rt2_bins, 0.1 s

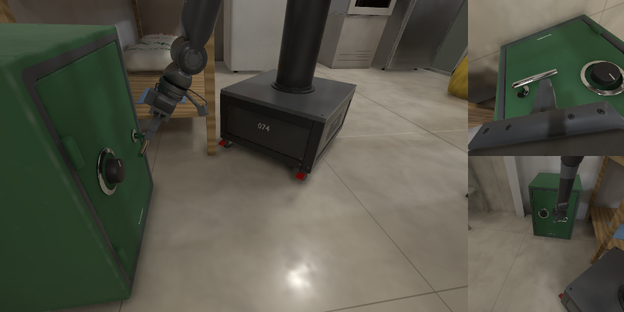R 701 -102 315, 45 -29 -84, 70 70 13, 0. Camera 980 365 605, -67 -47 -57, -59 81 3

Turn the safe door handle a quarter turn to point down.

0 129 127 125 128 128 128 255
